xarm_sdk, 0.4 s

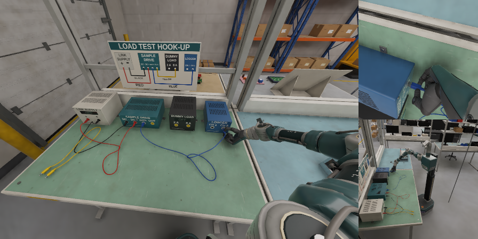R 472 -496 49, 83 55 -9, -6 -7 -100, 2, tips 18 35 106, 18 58 108, 6 45 63, -10 43 56, -22 42 51. Base. Head -25 42. Camera 127 -41 606, 67 -31 -67, -42 -91 0
arm.set_servo_cartesian([471.7, -496.3, 49.0, -95.1, -1.4, -56.4])
arm.set_gripper_position(16)
arm.move_thumb(18.2, 34.5, 105.6)
arm.move_index(18.4, 57.5, 107.6)
arm.move_middle(6.2, 45.0, 62.8)
arm.move_ring(-10.3, 43.2, 55.7)
arm.move_little(-21.8, 41.5, 50.9)
base.move(0.0, 0.0, 0.0)
head.move(-24.9, 41.9)

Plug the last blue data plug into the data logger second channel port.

arm.set_servo_cartesian([473.4, -497.6, 49.5, -95.0, -1.4, -56.5])
arm.set_gripper_position(0)
arm.move_thumb(19.2, 46.2, 100.1)
arm.move_index(20.8, 45.5, 101.2)
arm.move_middle(6.3, 45.0, 63.0)
arm.move_ring(-10.6, 43.7, 56.1)
arm.move_little(-21.4, 41.5, 51.0)
base.move(0.1, 0.0, 0.0)
head.move(-24.8, 41.9)
